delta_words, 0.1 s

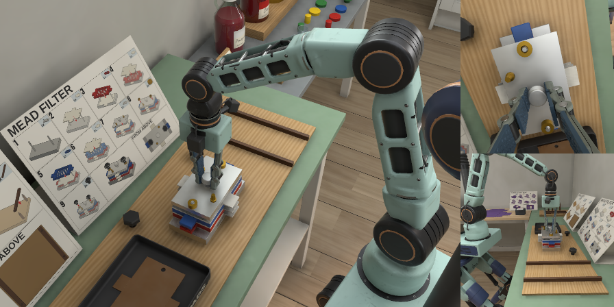R -47 903 781, 0 100 -1, 89 0 -46, 26. Base. Camera 1824, 0 73 69, 100 -1 0

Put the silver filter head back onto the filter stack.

R right 1 down 5 close 26
